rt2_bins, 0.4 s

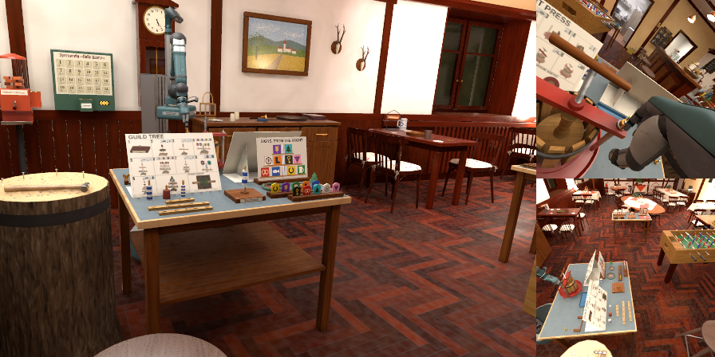R 271 -424 1024, 6 2 -100, 34 -94 0, 24, tips 15 21 124, 13 76 126, 6 43 74. Base. Camera 1011 -2579 1311, -11 96 -25, 99 13 5

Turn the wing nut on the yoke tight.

0 119 122 128 129 127 124 234 128 128 128 128 126 127 128 128 128 128 128 128
